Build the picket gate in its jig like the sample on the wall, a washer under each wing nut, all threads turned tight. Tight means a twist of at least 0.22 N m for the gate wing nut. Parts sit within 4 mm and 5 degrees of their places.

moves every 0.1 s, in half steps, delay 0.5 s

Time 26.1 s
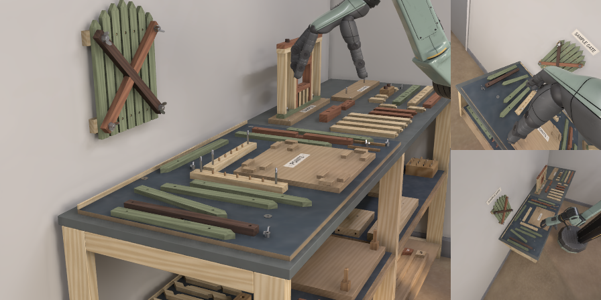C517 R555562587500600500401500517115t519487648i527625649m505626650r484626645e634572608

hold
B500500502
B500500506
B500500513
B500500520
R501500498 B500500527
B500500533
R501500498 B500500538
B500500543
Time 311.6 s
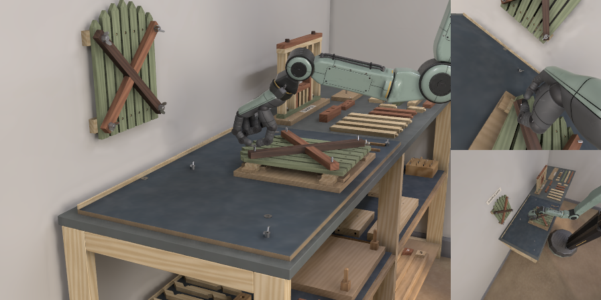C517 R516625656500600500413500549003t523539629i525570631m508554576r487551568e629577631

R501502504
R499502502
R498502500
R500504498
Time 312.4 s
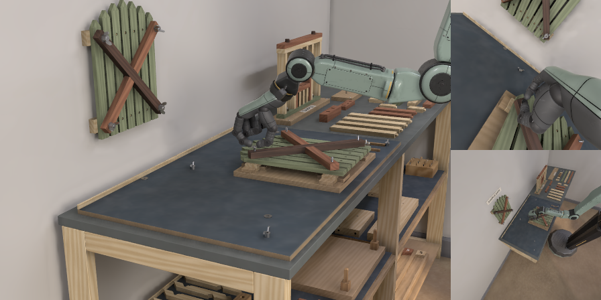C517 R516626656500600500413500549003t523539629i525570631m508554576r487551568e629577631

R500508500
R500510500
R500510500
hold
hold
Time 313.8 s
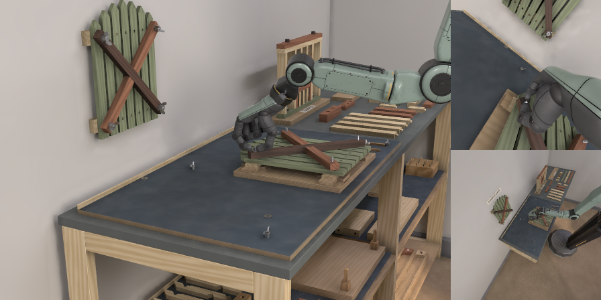C517 R516629656500600500413500549004t523539629i525570631m508554576r487551568e630577631

Rt500496500m500498509r500497508
Rt500498500i499504500m500500507r500498508
Rm499500506r500499505
Rr500500503
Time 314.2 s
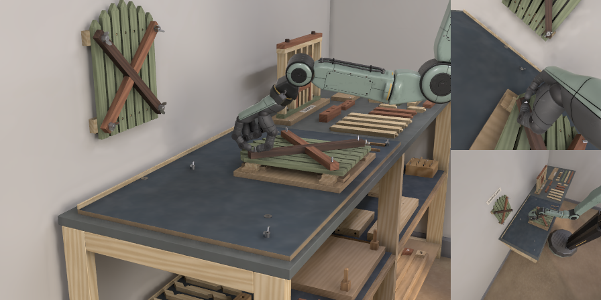C517 R516629656500600500413500549005t523538629i525571631m508554576r487551568e630577631

Rr500500502
hold
hold
R502486491
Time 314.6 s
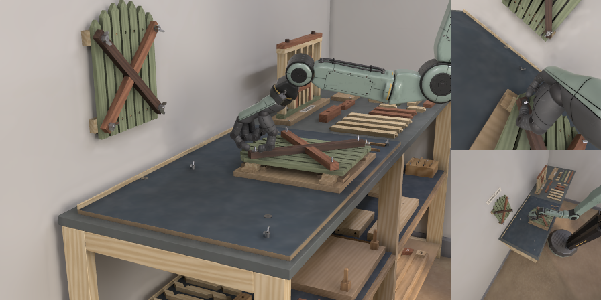C517 R516629656500600500413500549012t523534629i524578631m508552586r487548577e630577631

R500472477
R502476452
R502486427
R505498404
R505508389
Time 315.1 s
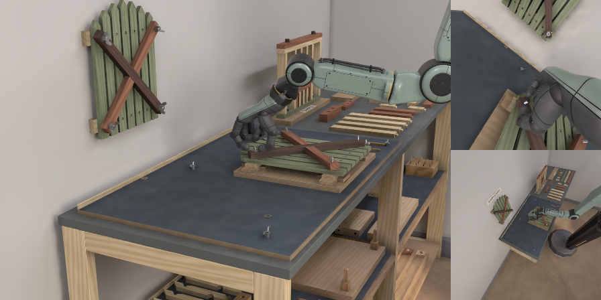C517 R516628656500600500413500549012t522534629i524578631m507552589r487548580e630577631

R506514383500498500500
R505514381
R505514379498498499500
R502512378498496499500
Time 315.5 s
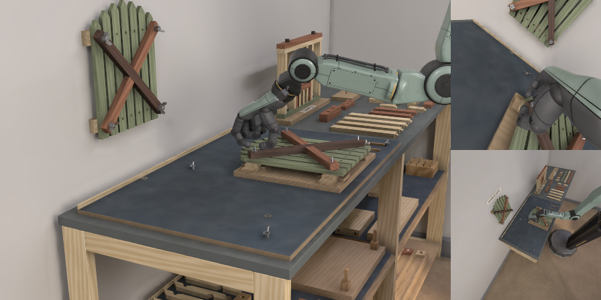C517 R516624643499600500413499549012t522534629i524578631m507552589r487548580e630577628

R505514379
R505512379
R505514379498498500500
R503512380
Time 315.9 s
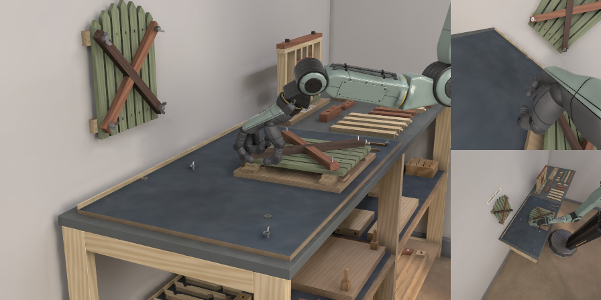C517 R518626617499600501412499548012t522534629i524578631m507552589r487548580e631578623

R504512384
R506512391498498499500
R506514408
R504514425
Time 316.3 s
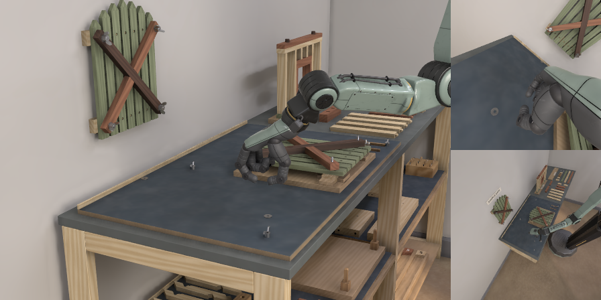C517 R519629590500600501412499547012t522534629i524578631m507552589r487548580e627576616

R501514448
R500514467
R500510485
hold
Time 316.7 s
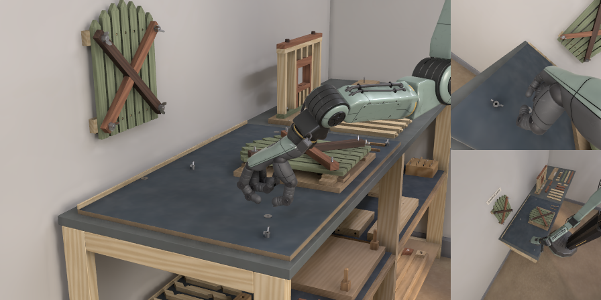C517 R520632566500600500411500546012t522534629i524578631m507552589r487548580e620572605

hold
hold
R500500500
R500502498500498500500t500502500i500499500
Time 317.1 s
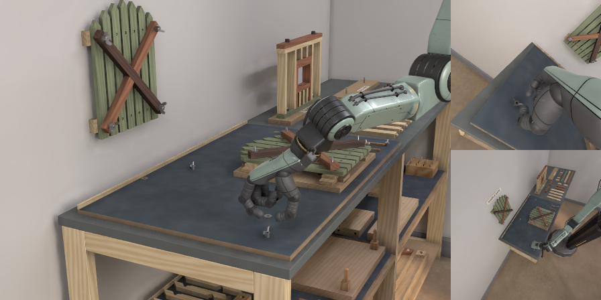C517 R520635556500600500411500546012t523534629i524578631m507552589r487548580e616569598

R497506497500494500500t500503499i500498499r500500499
R492514494500490500500t500501500i500499500r500501500
R492520494500488500500
R494524493500490500500r500500501
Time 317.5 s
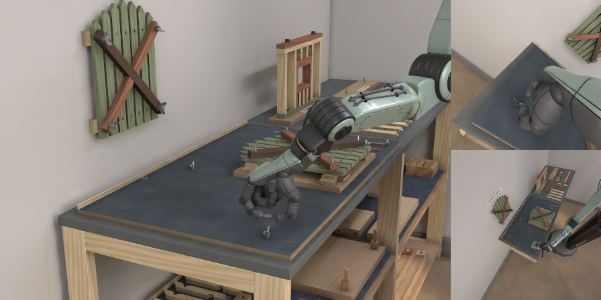C517 R520636555500600500411500546012t522534629i524578631m507552589r487548580e616569598

R495524497500494502500
R498524499
R500520500
R500514500
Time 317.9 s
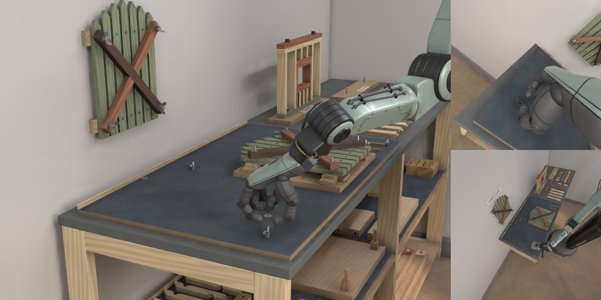C517 R519638554500600500409500541010t523536629i524577630m507552589r487549579e616569598

hold
hold
Rt500502499i500499500
Rt500505499i500495500
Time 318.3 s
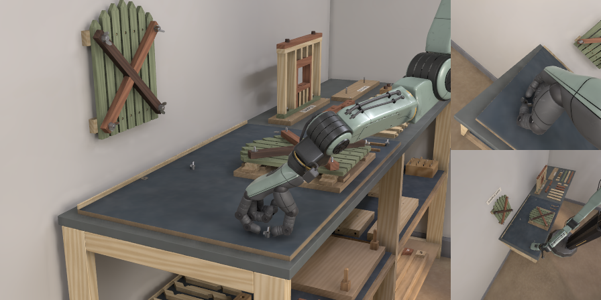C517 R518644553500600500407500537010t522535629i524577631m507552589r487548580e615568597

Rt500505500
hold
Ri501495500
hold
Rt500501500i501495501
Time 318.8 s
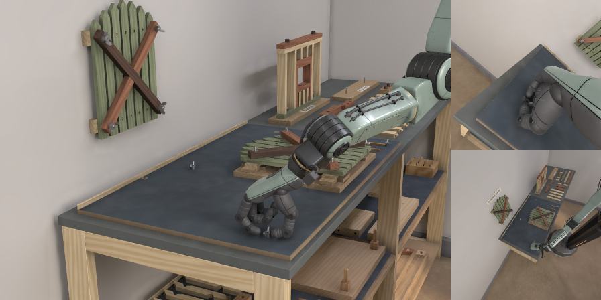C517 R518644553499600500407499537010t522535629i524577630m507552589r487548580e615568597

Rt500499499i500500499r500500499
Rt500501498i500499499m501500497r500500497
Rm501500496r500500496
Rt500503499i500497500
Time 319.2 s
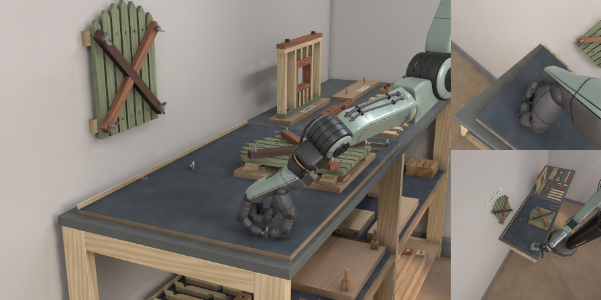C517 R518644553499600500407499537003t523540629i524573630m507552589r487548580e615568597

Rm500500496r500500496
Rm500500496
Rr500500497
R501492506m500501497r500501497
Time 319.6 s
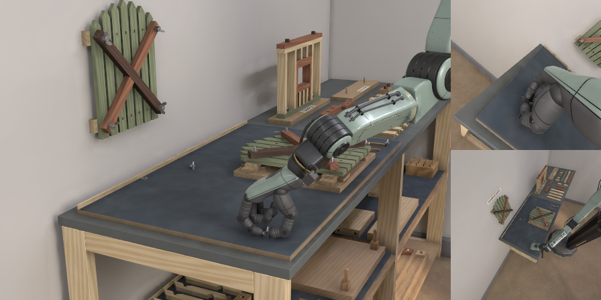C517 R518645553499600500407499537003t522539628i525571630m508552589r487548579e615568597

R501480514
R499472529
R498472550500496500500r500501500
R499476568500480500500m500500501r500500501
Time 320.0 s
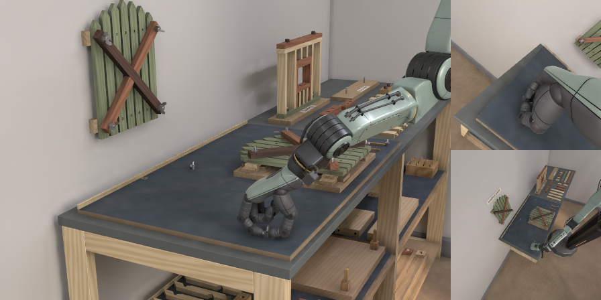C517 R518644553499600500407499537002t522540628i524570630m508552583r487548574e615568597

R497480579500464498500
R499484577500456500500m500500502
R498486566500456502500
R499490560500456500500
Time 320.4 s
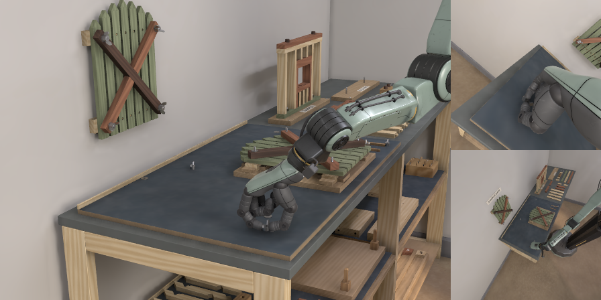C517 R518641557499600500407499537002t522540628i524570631m508553580r487549571e617570600

R498490556500456500500t501503500i501497499
R497490554500458500500i501497498m500500499
R499490554500458500500m500500498r500501499
R499492554500456500500
